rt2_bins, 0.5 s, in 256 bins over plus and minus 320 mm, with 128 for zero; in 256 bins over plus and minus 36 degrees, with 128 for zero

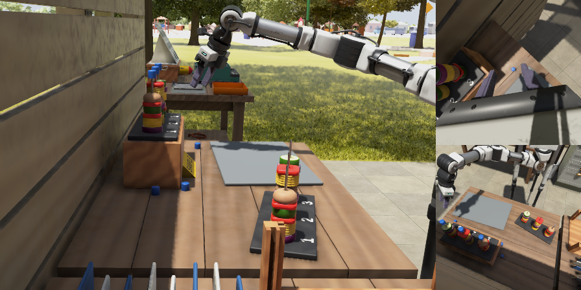R 707 -588 219, 29 -37 -88, -78 -62 1, 53. Base. Camera 1154 776 403, -34 -90 -26, -94 34 3

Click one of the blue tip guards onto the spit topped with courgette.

0 128 128 113 129 128 128 132 128 128 128
